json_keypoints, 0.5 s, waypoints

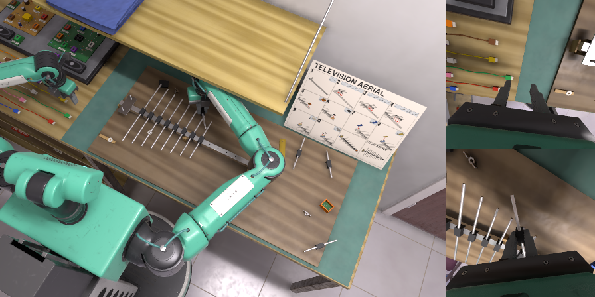R 613 -72 102, -13 0 -99, 60 -79 -8, 15. L 412 383 122, 1 0 -100, 1 -100 0, 40. Base. Camera 8 -413 1343, 37 15 -92, 45 -89 4
{"right": {"points": [628.6, -71.9, 220.4, 602.1, -58.3, 102.9, 623.1, -86.1, 100.1]}, "left": {"points": [410.8, 383.6, 241.9, 412.3, 353.1, 122.0, 411.9, 413.1, 121.8]}, "base": [0.0, 0.0, 0.000]}

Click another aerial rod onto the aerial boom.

{"right": {"points": [580.7, -125.9, 218.5, 553.4, -117.0, 101.6, 557.7, -136.5, 100.8]}, "left": {"points": [410.9, 383.7, 241.7, 412.5, 353.3, 121.8, 412.0, 413.3, 121.6]}}
